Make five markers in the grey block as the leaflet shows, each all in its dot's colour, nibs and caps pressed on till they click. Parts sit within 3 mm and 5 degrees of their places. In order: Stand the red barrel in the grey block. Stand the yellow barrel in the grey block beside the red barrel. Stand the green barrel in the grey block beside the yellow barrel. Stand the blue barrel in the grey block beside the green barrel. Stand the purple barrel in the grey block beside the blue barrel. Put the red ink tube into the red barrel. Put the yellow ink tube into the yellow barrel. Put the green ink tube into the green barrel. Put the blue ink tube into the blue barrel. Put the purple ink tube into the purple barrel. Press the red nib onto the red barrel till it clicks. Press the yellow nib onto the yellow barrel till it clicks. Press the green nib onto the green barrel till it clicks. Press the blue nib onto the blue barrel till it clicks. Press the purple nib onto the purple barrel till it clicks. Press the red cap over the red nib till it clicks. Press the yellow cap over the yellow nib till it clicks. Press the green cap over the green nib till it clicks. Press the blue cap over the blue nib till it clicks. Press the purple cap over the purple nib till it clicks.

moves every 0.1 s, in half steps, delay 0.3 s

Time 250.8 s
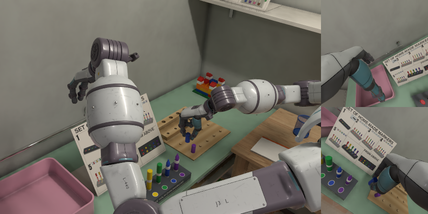C533 R539716531498600500418498557006t521539653i524575655m508555579e671675562 L453648475501600500577499436119t522514652i530370654m506370654e498657366

R445494426e420520467
R452506433e434518466
R467518456
R483522479
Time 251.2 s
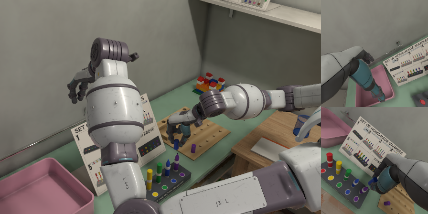C533 R526712514498600500416498554006t521539653i524575655m508555579e652679556 L453648475501600500577499436119t522514652i530370654m506370654e499657366

R496520494
hold
hold
hold
